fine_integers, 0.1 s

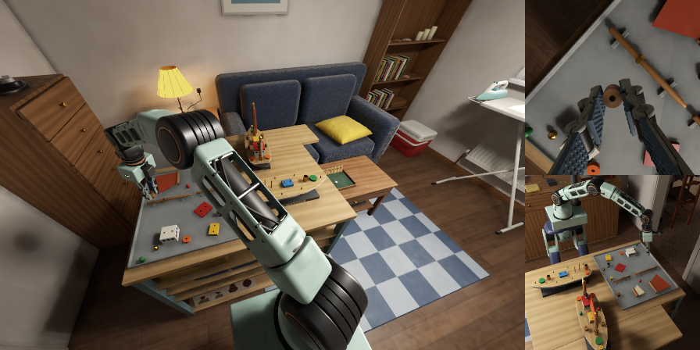R 573 424 964, 8 15 -99, 87 -49 0, 21. Base. Head -16 45. Camera -2 113 1533, 68 -19 -71, -27 -96 0
57344,42397,96392,-26318,-15341,-2282,2129,0,0,0,-2770,7846

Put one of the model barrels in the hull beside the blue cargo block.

57280,38966,100713,-26393,-15304,-2190,28,-9,-1,0,-2765,7843
